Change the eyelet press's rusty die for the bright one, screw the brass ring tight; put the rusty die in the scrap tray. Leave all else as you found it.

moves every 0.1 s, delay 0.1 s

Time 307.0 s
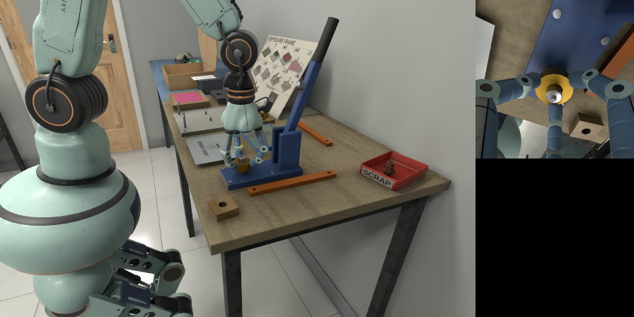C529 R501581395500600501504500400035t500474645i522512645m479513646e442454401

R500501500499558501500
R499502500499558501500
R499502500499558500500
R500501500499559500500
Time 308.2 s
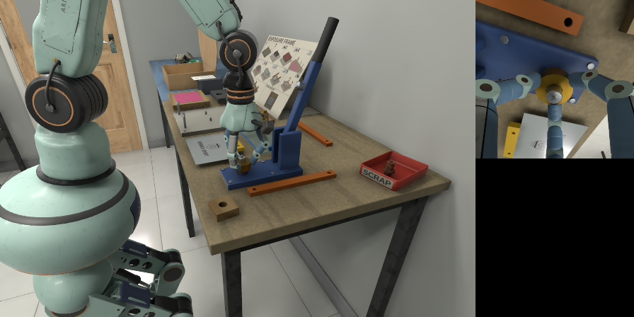C529 R501581395500600500401500488035t500474645i521513645m478513646e442454401

hold
hold
hold
R500501500500499501500t500523489i471481481m529481481
R500502500500497501500t500510496i487491494m513491494
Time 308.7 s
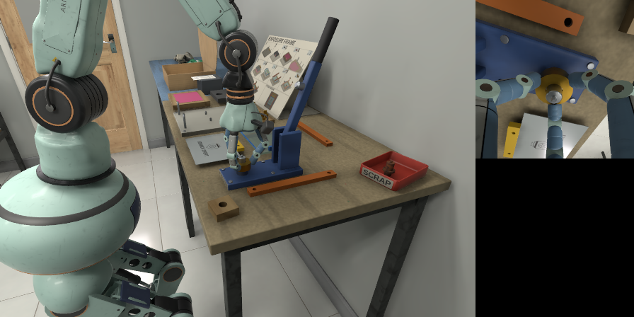C529 R501581395501600500401501488035t500474645i521513646m478513646e442454401

R500502500500492501500t500499500i501500500m499500500
R501502500500484500500t500497500i502501500m498502500
R501502500500466500500t500496500i504502500m497503500
R500502500500450500500m498502500
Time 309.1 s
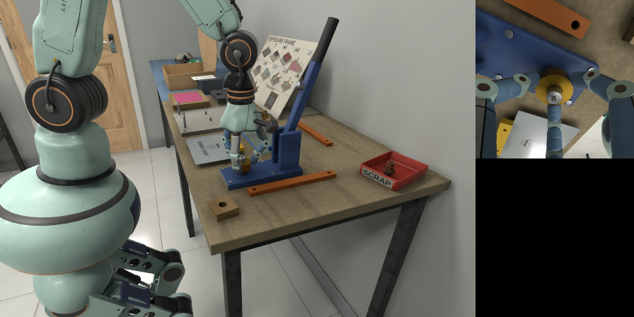C529 R501581395500600500408500462042t500471645i524515646m475514646e443454401

R500501500500443500500
R500500500500441500500i502501500m499501500
R500500500501441500500t500499501i502501500m498501500
R500500500501441500500t500498501i502501500
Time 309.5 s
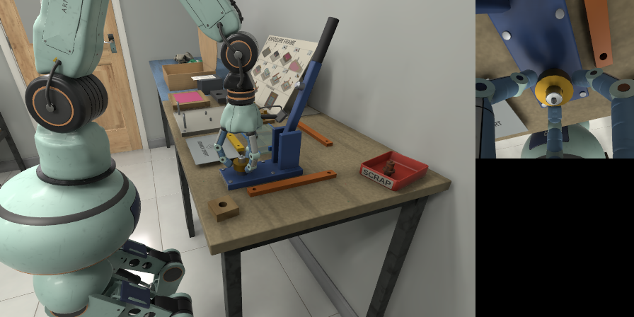C529 R501581395500600500470500405046t500469645i527516646m473516646e443454401

R500500500500442500500i502501500m498501500
R500500500500442500500i502501501
R500500500501441500500
R500501500501441500500
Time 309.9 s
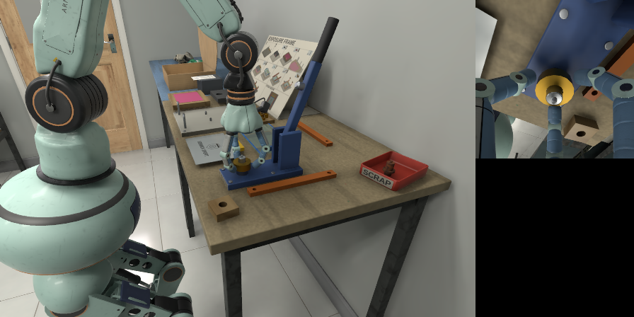C529 R501581395500600500553500415050t500467646i529517647m471517646e443454401

R500501500501440500500t500499500
R500500500500441500500
R500500500500442500500
R500500500501441500500
